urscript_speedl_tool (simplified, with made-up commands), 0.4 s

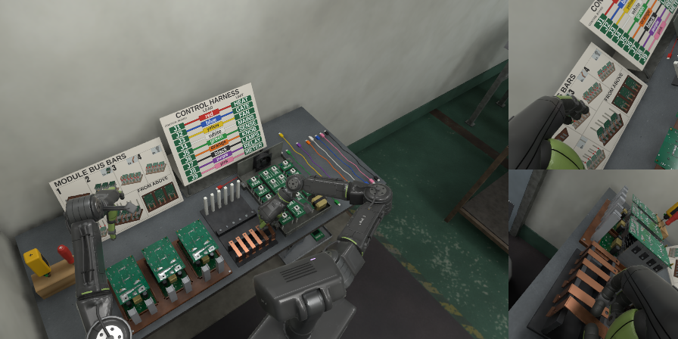R 116 1274 743, -8 100 -5, -82 -9 -57, 2, tips 18 34 106, 18 59 108, 6 43 65, -10 41 59, -21 40 53. L -359 959 582, 1 100 0, 8 0 -100, 96, tips 15 22 118, 21 -115 119, 4 -115 120, -13 -116 116, -28 -113 96. Base. Camera 1339, 4 78 63, 100 -5 0

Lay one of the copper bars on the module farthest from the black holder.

right: speedl(in_tool([0.018, 0.078, -0.126, 0.00, 0.00, 0.00]), a=5)
right: rq_move(255)
right: set_thumb([0.000, 0.000, 0.000])
right: set_index([0.000, 0.000, 0.000])
right: set_middle([0.000, 0.003, -0.001])
right: set_ring([-0.002, 0.004, -0.003])
right: set_little([0.000, 0.000, 0.000])
left: speedl(in_tool([0.000, 0.000, 0.000, 0.00, 0.00, 0.00]), a=5)
left: rq_move(0)
left: set_thumb([0.000, 0.000, 0.000])
left: set_index([0.000, 0.000, 0.000])
left: set_middle([0.000, 0.000, 0.000])
left: set_ring([0.000, 0.000, 0.000])
left: set_little([0.000, 0.000, 0.000])
set_base([0.000, 0.000, 0.000])
